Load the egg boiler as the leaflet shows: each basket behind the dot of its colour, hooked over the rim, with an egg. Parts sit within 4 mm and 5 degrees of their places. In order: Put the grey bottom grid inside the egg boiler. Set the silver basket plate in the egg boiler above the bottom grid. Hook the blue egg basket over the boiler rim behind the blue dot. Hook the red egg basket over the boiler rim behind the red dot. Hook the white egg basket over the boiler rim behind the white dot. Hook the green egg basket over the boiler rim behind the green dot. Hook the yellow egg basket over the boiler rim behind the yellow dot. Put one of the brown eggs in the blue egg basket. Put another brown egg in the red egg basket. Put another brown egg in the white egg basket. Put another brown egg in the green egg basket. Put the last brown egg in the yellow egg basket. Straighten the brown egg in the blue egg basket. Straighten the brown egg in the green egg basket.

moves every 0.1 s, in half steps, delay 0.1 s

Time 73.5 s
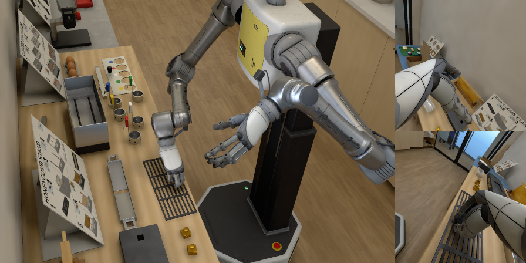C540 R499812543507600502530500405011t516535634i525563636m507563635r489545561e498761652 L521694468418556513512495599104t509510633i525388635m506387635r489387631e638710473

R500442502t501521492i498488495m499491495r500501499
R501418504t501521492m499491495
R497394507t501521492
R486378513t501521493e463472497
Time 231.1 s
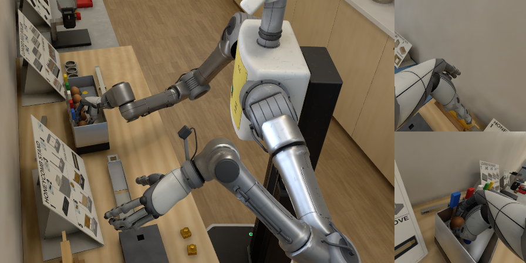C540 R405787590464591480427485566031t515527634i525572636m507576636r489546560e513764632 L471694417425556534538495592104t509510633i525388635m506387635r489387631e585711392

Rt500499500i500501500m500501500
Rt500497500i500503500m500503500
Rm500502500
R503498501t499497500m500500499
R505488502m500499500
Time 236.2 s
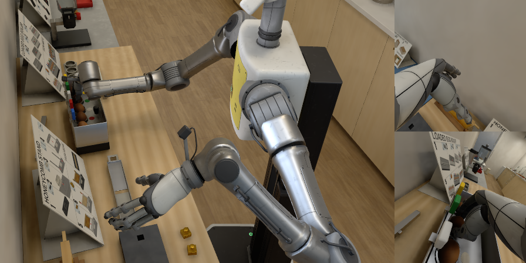C540 R390787633478598500476495597029t515527634i526572635m507574635r489545563e493753629 L471694417425556534538495592104t509510633i525388635m506387635r489387631e585711392

R503502501t501513497r500501498
Rt501513497
Rt501513497r500502499
Rt501513497
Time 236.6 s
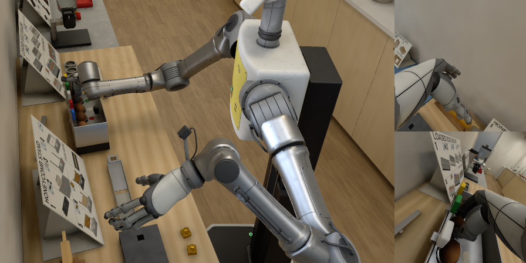C540 R390787633478598500476495597030t515527634i526572635m507574635r489547560e493753629 L471694417425556534538495592104t509510633i525388635m506387635r489387631e585711392

Rt501513497
Rt501510498i500496499m500495498
Rt500503500i500499500m500498500
R501500502t500499500i500501500m500501500
hold
R503500501i500501500m500501500
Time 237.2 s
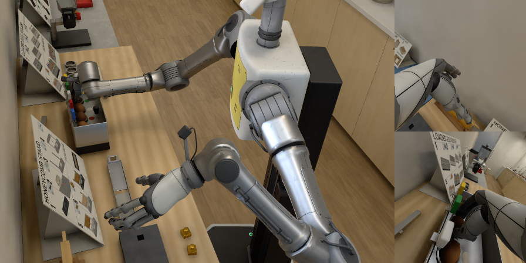C540 R390787633478598500476495597033t514525634i526573635m507575636r489547560e493753629 L471694417425556534538495592104t509510633i525388635m506387635r489387631e585711392

Rt500499500i500501500m500501500
Rt500497500i500503500m500503500
hold
R501498502t500499500r500499501
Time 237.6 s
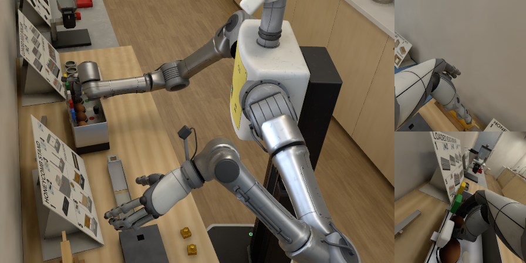C540 R390787633478598500476495597037t514523634i526576635m507578636r489547560e493753629 L471694417425556534538495592104t509510633i525388635m506387635r489387631e585711392

R504486503t500501500i500502500r500498505
R506472504r500497507
R512454505r500498507e496490515
R519440506499498503500r500499505
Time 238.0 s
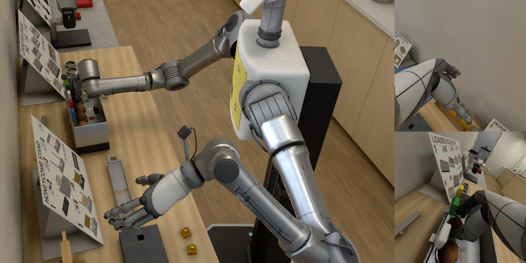C540 R391782633478598500476495597038t514524634i526577635m507578636r489544567e493752630 L471694417425556534538495592104t509510633i525388635m506387635r489387631e585711392

R535426503495490516500r500500503
R554420500490480529500r500500502
R579424492485472538500
R600432486481470543500r500500501e630544561
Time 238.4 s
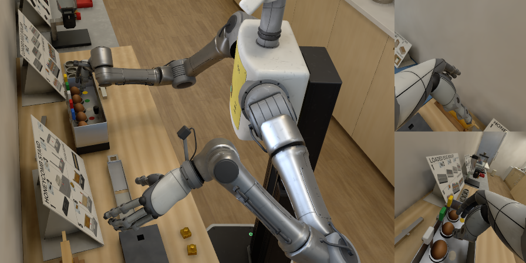C540 R400767632462592490465495593038t514524634i526578635m507578636r489543571e506757639 L471694417425556534538495592104t509510633i525388635m506387635r489387631e585711392

R609440482477468545500e647540555
R608446480475468544500e650532542
R596452482476472537500e637522529
R581460483481478529500e612514519
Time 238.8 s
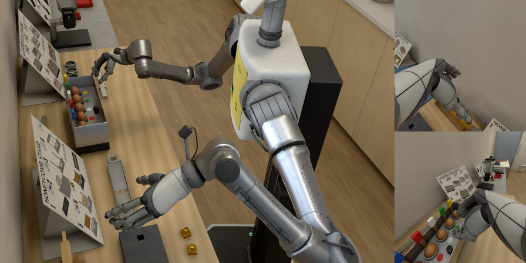C540 R423753627440572465446496584038t514524634i526578635m507578636r489544571e535764648 L471694418425556534538495592104t509510633i525388635m506387635r489387631e585711392

R556470488486486518500e574506510
R539482492493494508500e542502504
R521490497
hold
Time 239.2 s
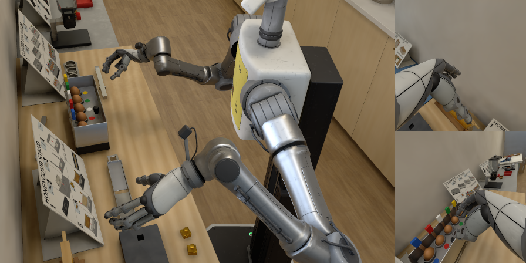C540 R429750625438567459443496582038t514524634i526578635m507578636r489544571e546764650 L471694418425556534538495592104t509510633i525388635m506387635r489387631e585710392

hold
R503498501
hold
hold
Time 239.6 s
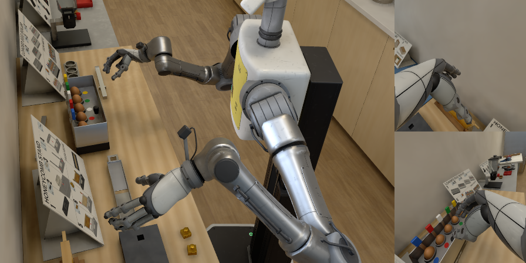C540 R429750625438567459442497582038t514524634i526578635m507578636r489544571e546765650 L471694418425556534538495592104t509510633i525388635m506387635r489387631e585711392

hold
hold
hold
hold
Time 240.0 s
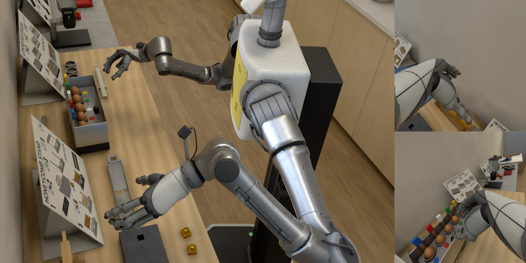C540 R429750624438567459442497582038t514524634i526578635m507578636r489544571e546765650 L471694418425556534538495592104t509510633i525388635m506387635r489387631e585711392

done
